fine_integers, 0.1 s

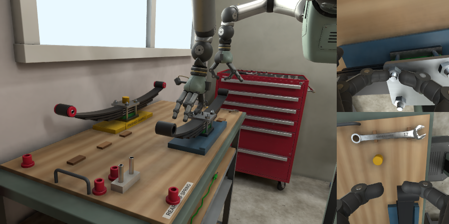R 456 -300 188, 0 -1 -100, -100 0 0, 23, tips 0 -21 128, 23 98 133, 0 20 131, -23 102 129. L 458 129 99, 4 13 -99, -25 -96 -13, 11, tips 0 17 129, 23 -78 145, 0 -12 131, -23 -78 145. Base. Camera 183 967 343, 39 -88 -26, -91 -42 5
45614,-29956,18828,22168,-22152,22,2345,0,-2148,12846,2303,9826,13298,0,1967,13096,-2303,10232,12946,45779,12899,9948,-29879,3825,-319,1070,0,1679,12897,2303,-7762,14461,0,-1161,13081,-2303,-7784,14475,0,0,0

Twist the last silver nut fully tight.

45600,-29958,18838,22170,-22158,23,2343,0,-2199,12856,2303,10194,12934,0,1956,13104,-2303,10225,12953,45784,12917,9881,-29736,4747,-354,0,0,-387,11328,2303,-7771,14453,0,1904,10462,-2303,-7808,14474,6,7,2
